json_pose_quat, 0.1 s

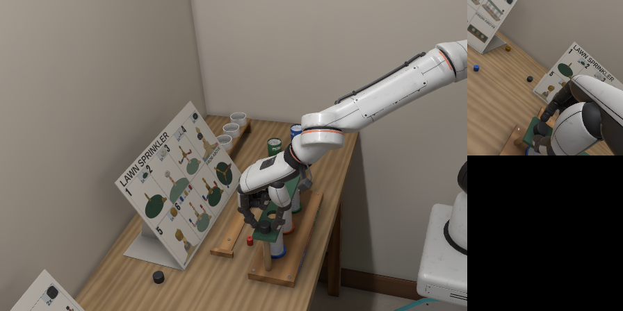R 536 289 184, 0 0 -100, 99 10 0, 16, tips 21 40 176, 23 91 178, 10 63 99, -14 59 88, -31 57 79. Base. Camera 147 1163 1046, 38 -73 -57, -91 -40 -9
{"arm": {"position": [0.536, 0.289, 0.184], "rotation": [0.003, 0.670, 0.742, 0.000], "gripper": 0.016, "thumb": [0.021, 0.040, 0.176], "index": [0.023, 0.091, 0.178], "middle": [0.010, 0.063, 0.099], "ring": [-0.014, 0.059, 0.088], "little": [-0.031, 0.057, 0.079]}, "base": [0.000, 0.000, 0.000]}

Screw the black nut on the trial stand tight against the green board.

{"arm": {"position": [0.536, 0.288, 0.184], "gripper": 0.011, "thumb": [0.006, 0.044, 0.176], "index": [0.038, 0.087, 0.178], "middle": [0.010, 0.063, 0.098], "ring": [-0.014, 0.059, 0.087], "little": [-0.030, 0.057, 0.079]}}
